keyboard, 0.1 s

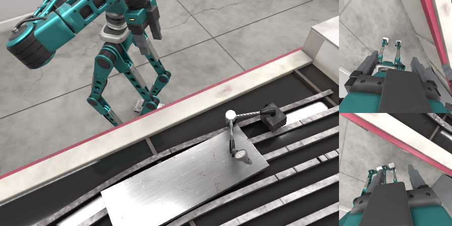R -76 517 626, 17 98 -10, -43 -2 -90, 68. L 61 439 878, 0 100 0, -31 0 -95, 94. Camera 711, -3 82 58, 100 4 0

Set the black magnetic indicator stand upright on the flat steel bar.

R> d16 f8 k1 e2 l3
